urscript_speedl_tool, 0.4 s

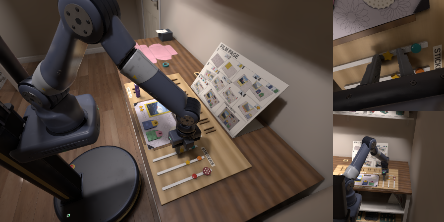R 72 557 324, 0 100 0, 94 0 35, 32. Base. Camera 594, 1 72 70, 100 -1 0

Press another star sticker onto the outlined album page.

speedl(in_tool([0.000, -0.001, 0.003, 0.01, 0.00, -0.02]), a=5)
rq_move(221)
set_base([0.000, 0.000, 0.000])
